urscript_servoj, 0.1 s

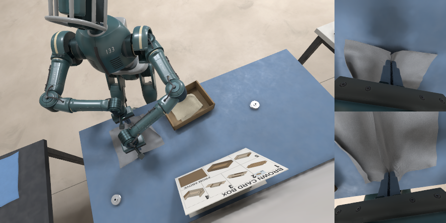R joints 86 1 -99 94 -95 81 66, 361 81 843, 0 0 -100, 46 -89 0, 2. L joints 88 33 -100 84 89 -78 -101, 520 163 845, 1 -1 -100, 46 -89 1, 2. Torso joints 347. Base. Camera 724 438 1776, -41 -12 -90, -5 99 -11
servoj([1.5024, 0.0203, -1.7263, 1.6457, -1.6550, 1.4216, 1.1573]) # right
rq_move(249) # right
servoj([1.5379, 0.5799, -1.7426, 1.4741, 1.5617, -1.3700, -1.7653]) # left
rq_move(250) # left
set_torso([0.347])
set_base([0.000, 0.000, 0.0000])

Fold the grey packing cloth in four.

servoj([1.5306, 0.0035, -1.6958, 1.6467, -1.6234, 1.4517, 1.1693]) # right
rq_move(245) # right
servoj([1.5747, 0.6075, -1.7343, 1.5069, 1.5845, -1.4033, -1.7644]) # left
rq_move(246) # left
set_base([0.000, 0.000, -0.0001])
